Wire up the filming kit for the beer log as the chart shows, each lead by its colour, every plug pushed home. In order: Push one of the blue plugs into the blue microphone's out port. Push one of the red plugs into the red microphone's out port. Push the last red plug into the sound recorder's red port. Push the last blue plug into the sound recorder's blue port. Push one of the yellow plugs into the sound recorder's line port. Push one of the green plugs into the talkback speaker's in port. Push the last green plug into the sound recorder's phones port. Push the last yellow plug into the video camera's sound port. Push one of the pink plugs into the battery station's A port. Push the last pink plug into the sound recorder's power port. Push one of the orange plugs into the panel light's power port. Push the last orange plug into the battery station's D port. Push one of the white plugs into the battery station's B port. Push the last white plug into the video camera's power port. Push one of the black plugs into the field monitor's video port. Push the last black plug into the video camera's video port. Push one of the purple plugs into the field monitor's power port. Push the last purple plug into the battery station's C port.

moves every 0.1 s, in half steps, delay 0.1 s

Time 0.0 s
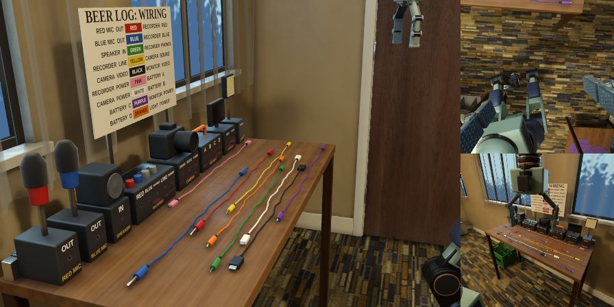C517 R626528590500600500503500600138e689440534

hold
B502501499
B507505495
B513511490
B520516486
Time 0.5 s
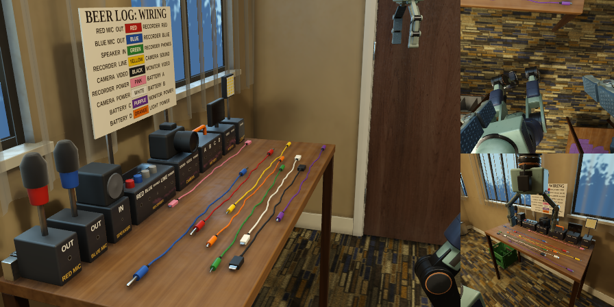C517 R625528590500600500504500600138e688440533

B527521482
B532524478
B536528475
B541531472
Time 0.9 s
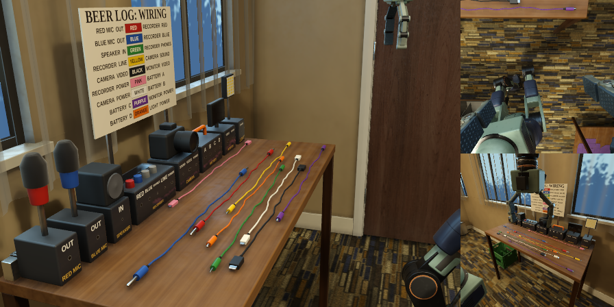C517 R615528584500600500510500600138e676440525

B544532470
B546534469
B546535468
B545534469
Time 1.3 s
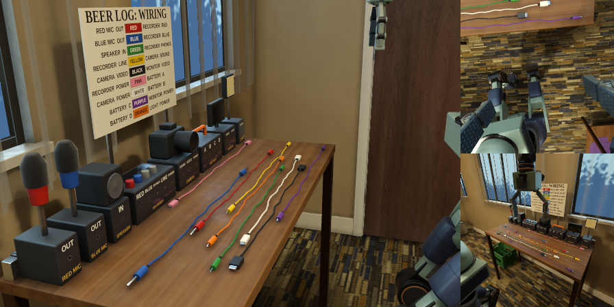C517 R600528578500600500519500598138e656440513

B545534469
B543532470
B540529473
B535526476
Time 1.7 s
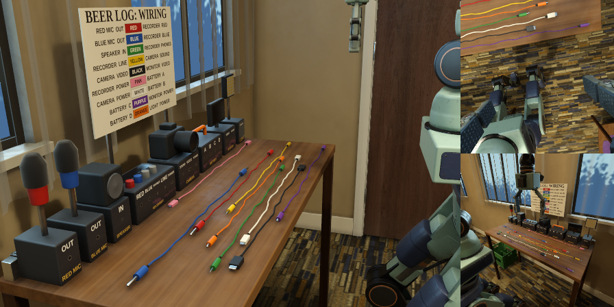C517 R584528572500600500528500596138e633440503

B530523479
B524519483
B518515487
B512510491
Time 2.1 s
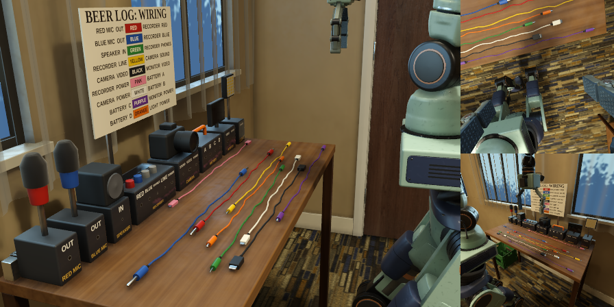C517 R573528570501600500534500594138e617440497

B506504496
hold
hold
hold
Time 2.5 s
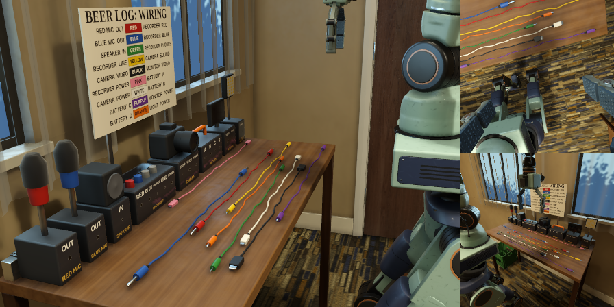C517 R572528570501600500535500594138e613440496

hold
hold
R488504499500500500460
R473510499501500502460
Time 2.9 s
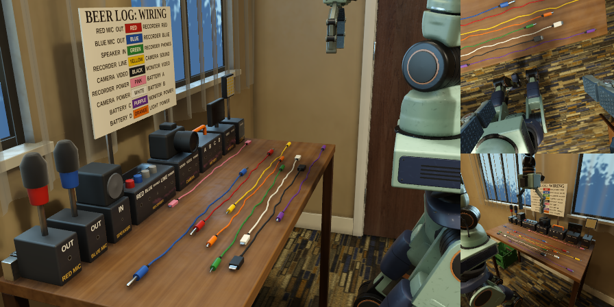C517 R571528570500600500535500594138e613440496

R448520498502500504460
R426528498501500506500
R403536497502500510500
R391542494505500511460
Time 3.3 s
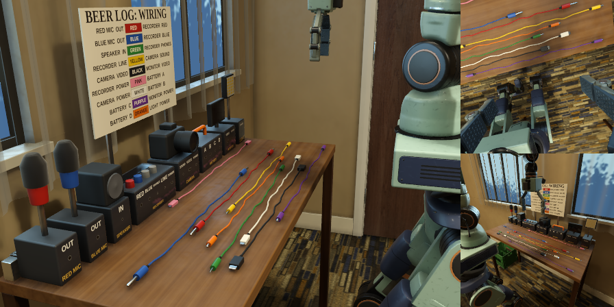C517 R558533569497600501535500594127e610440500

R384542484505500511460
R384542475503500512460
R390542464503500512460
R397540452503500512460
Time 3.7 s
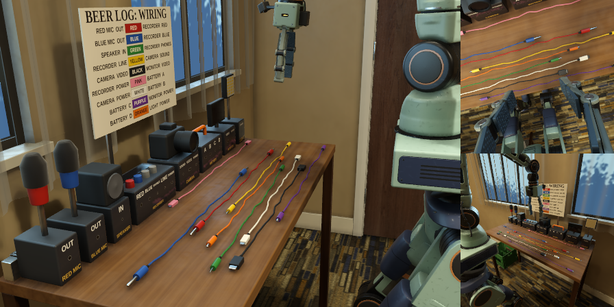C517 R533542565491600504535500594070e601441508

R401538441503500512462
R403540436502500510500
R403542431502500510500
R407540427503500512500
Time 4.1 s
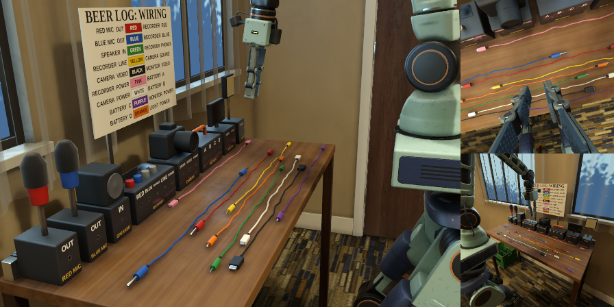C517 R512551553484599506535500594025e592442511

R418540417503500512500
R432538408505498511500
R445540398502498510500
R454540389502500510500
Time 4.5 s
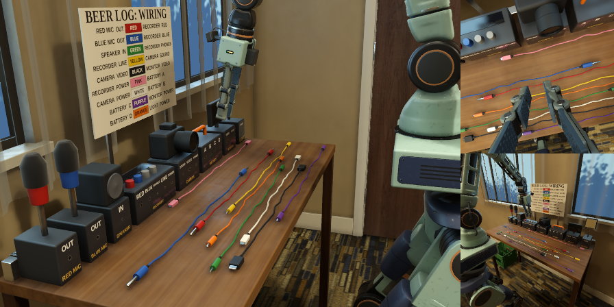C517 R495560534477597509535499594025e583445511

R458538389502500510500
R462538392502500510500
R465534404502500508500
R471528416501500506500
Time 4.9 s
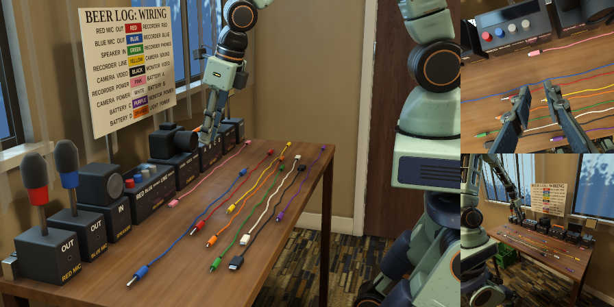C517 R486569510471595511535500594025e575447505

R480518443501500506500
R491510467
R498504486
R498502496
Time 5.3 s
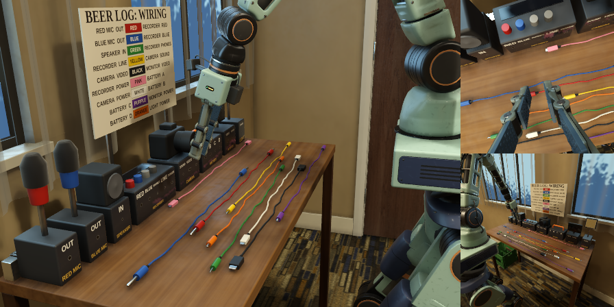C517 R482572499468594512535500594025e570449499

hold
hold
hold
hold
R500504500e501504506
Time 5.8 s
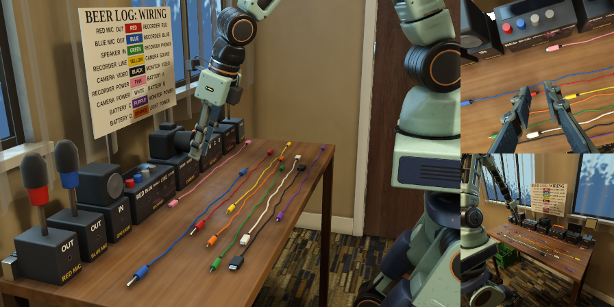C517 R482572499468594512535501594025e569449499

R500516500e501516506
R500530500e501530502
R500544500e497540499
R500552500e493544499
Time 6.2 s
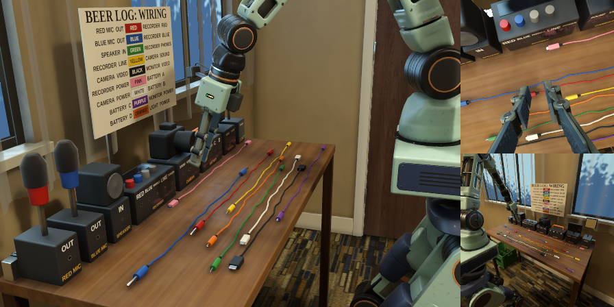C517 R482577499468594512535501594025e569453499

R500546500e497542499
R500542500e500540500
R500540500e500540500
R500540500e500540500
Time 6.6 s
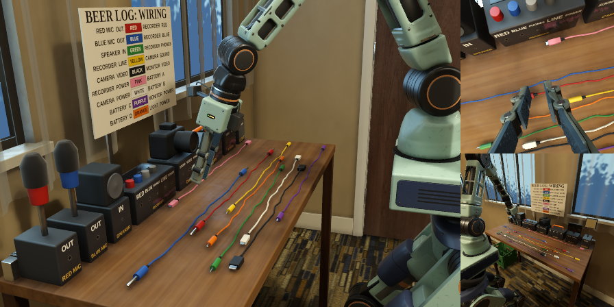C517 R482588499468594512535501594025e568462499

R500536500e503538501
R500534500e504538500
R500528500e509536500
Re507520501
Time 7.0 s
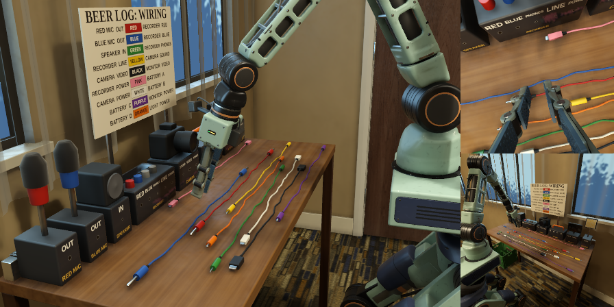C517 R482596499468594512535500594025e568471499

hold
hold
hold
hold
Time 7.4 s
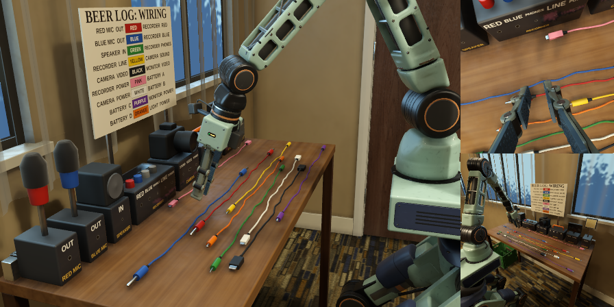C517 R482596499468594512535501594025e570474499

R497500495500494500500
R493500486500486500500
R487498473500476500500
R481496460500464500500
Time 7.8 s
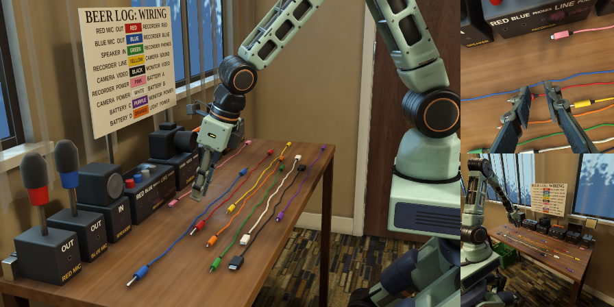C517 R481596497467594509528500596025e569474500

R474494446500452500500
R469492435500444500500
R470494432500440500500
R469494435498442501500
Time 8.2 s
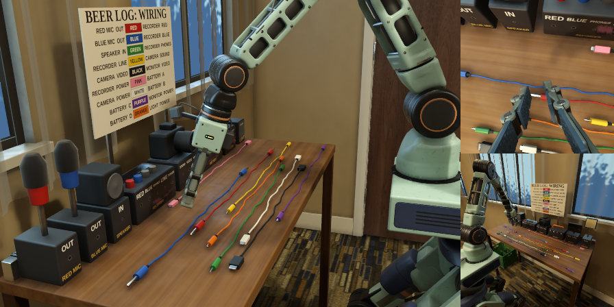C517 R475595485467594497491500600025e566476504

R468496433498442501500
R469498431498442501500
R467502427498442501500
R465506426498442501500
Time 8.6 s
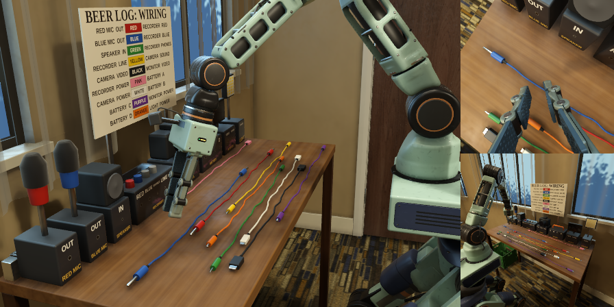C517 R468594470471594483449500586025e558481510

R463508422500442500500
R466510423499442503500
R469510431499448503500
R474508446498460501500
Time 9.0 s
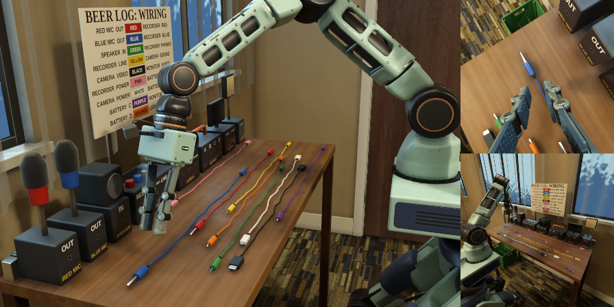C517 R461596453482594472417500555025e544494513

R485504463498474501500
R491504477499484503500
R495502489501492502500
hold
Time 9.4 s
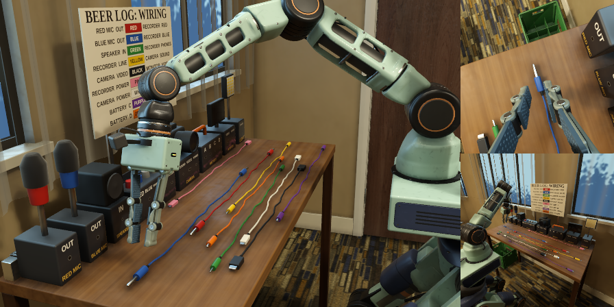C517 R457597445487594469408500539025e537502511

hold
hold
R499512498
R498526496497498499500
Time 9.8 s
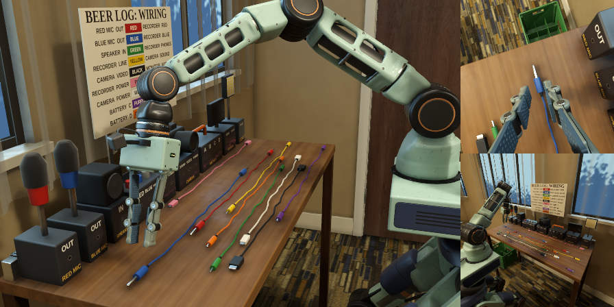C517 R457597445487594469408500539025e536503511

R497542493497496499500
R495550494500496500500
R499546494
R498530496500498500500
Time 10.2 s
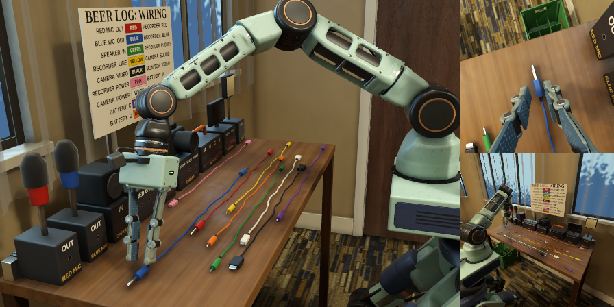C517 R456606444488594468407501536025e533508510

R500514500
hold
hold
hold
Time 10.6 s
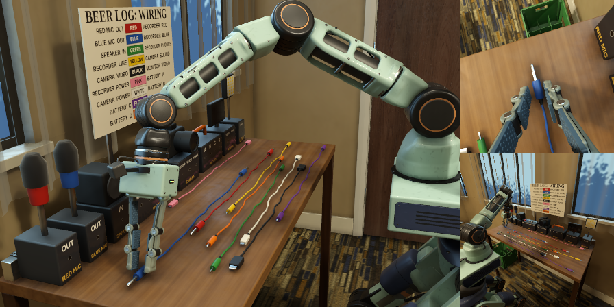C517 R456609444489594468407501535025e532510510

hold
R500504500
R500506500
R500508500
R500506500
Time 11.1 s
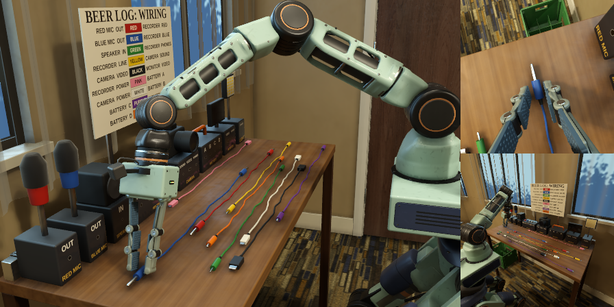C517 R456610444489594468407501536025e532510510

R500506500
R500508500
R500508500
R500508500
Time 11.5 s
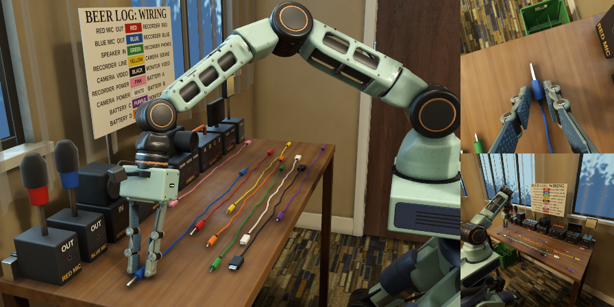C517 R456611444488594468407501536025e531511510

R500500500
hold
hold
hold
hold
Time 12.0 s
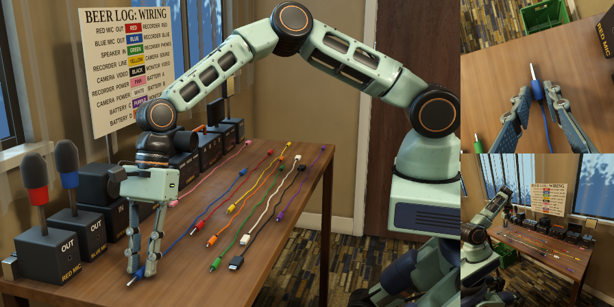C517 R456611444488594468407501536025e531511510

hold
R500500500500500500475
hold
hold
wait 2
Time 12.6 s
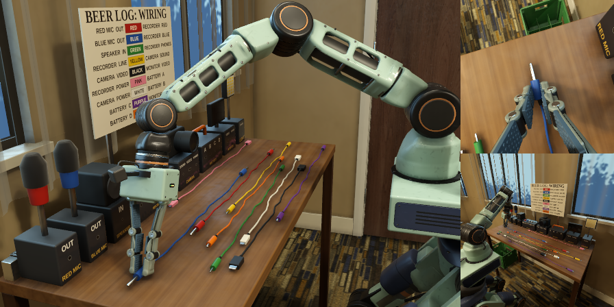C517 R456611444488594468407501536014e531511510

hold
hold
hold
R500490500500504500500
R498480501500510500500
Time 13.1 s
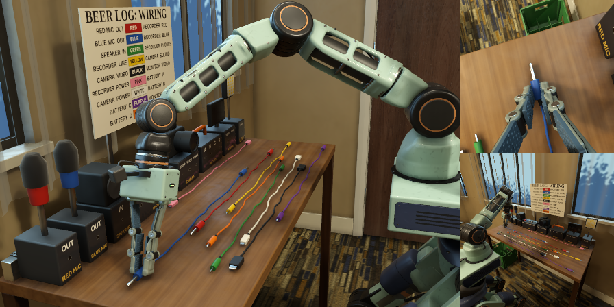C517 R456611444488594468407501536014e531511510

R496464502500520500500
R495454503500528500500
R494450505500540500500
R493454508501550497500
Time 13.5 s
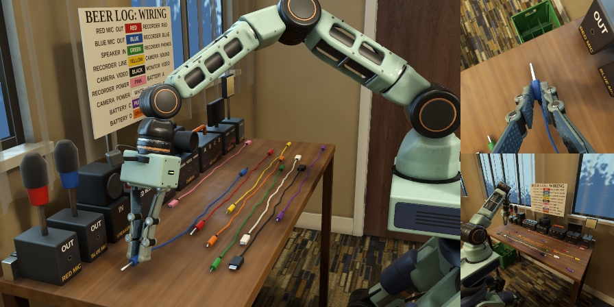C517 R455603444483594470414501552014e535505508

R493466508501554497500
R494482510502556499500
R494494512503558501500
R494500512502558499500
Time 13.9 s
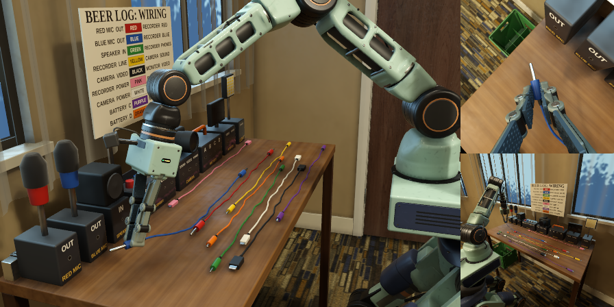C517 R454597447473594480443501582014e541495500

R496504511502558499500
R495504513502560499500
R494502512503562501500
R493504512503560501500
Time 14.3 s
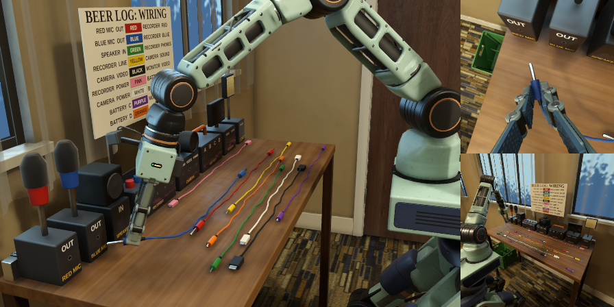C517 R453597449468594494485501599014e545492489

R489510514502554499500
R483512515500548500500
R482514513500538500500
R481512511501528502500
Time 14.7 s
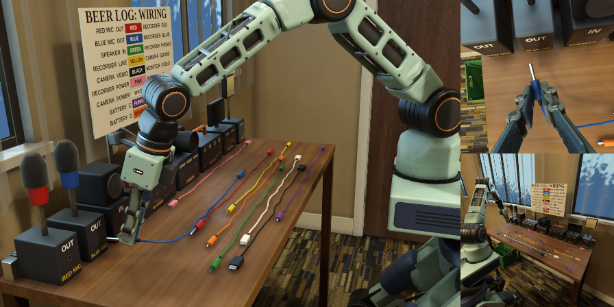C517 R450599452468595508525500597014e545495478

R483512510500518500500
R485510505500508500500
R491506504
hold
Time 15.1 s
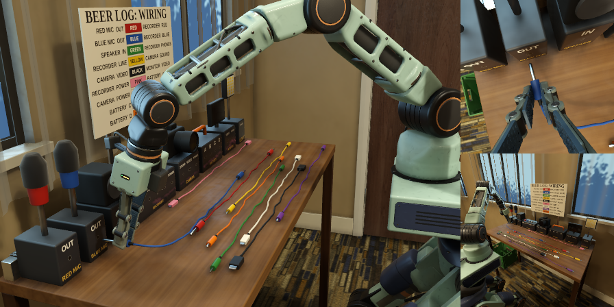C517 R446602454469594512536500593014e542500475

hold
R500500500500502500500
hold
hold
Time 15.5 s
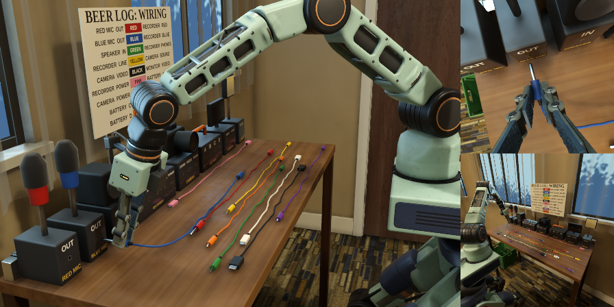C517 R446602454469594512536500593014e541500475

hold
R497500504
R494500507
R494500510
R493502508
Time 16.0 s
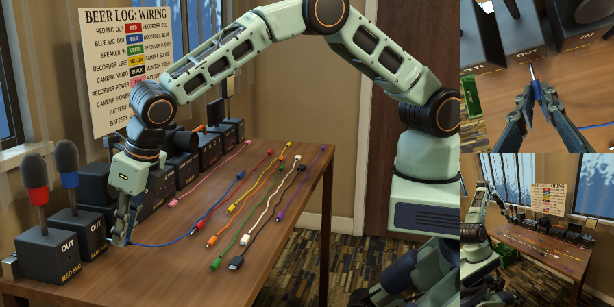C517 R445602455469594512536500593014e541500476

R492500506
R491500504
R488498503
R488500503
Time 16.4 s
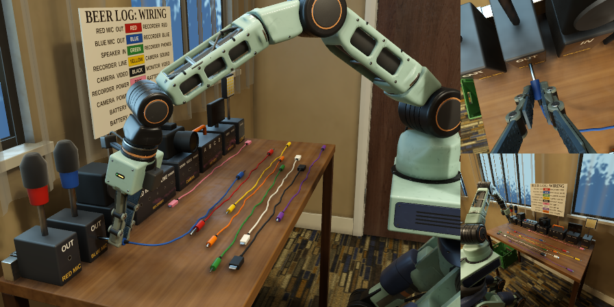C517 R444602456469594512536500593014e540501476

R489500505
R489500505
R489502505
R489500505
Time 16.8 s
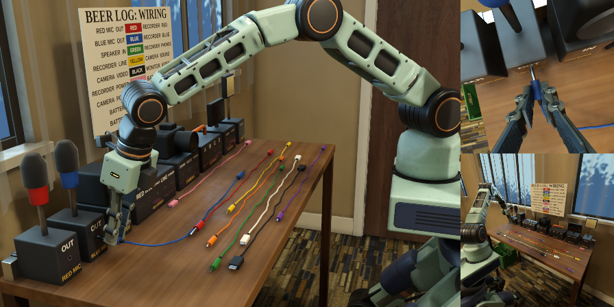C517 R441602457470594512536500593014e539503477

R487500506
R485500505
R485502505
R487502506
